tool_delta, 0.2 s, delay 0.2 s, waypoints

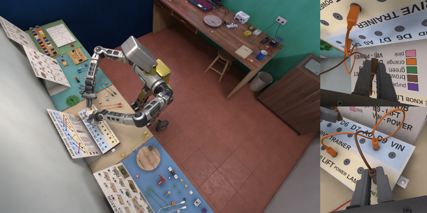R -519 1155 589, -11 71 -69, -99 0 15, 11. L -481 1130 447, -74 67 4, -5 0 -100, 11. Base. Camera 1245, 7 88 47, 100 -8 0

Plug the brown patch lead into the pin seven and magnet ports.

R500500500500500500489 L518500516500500500489 B500500500
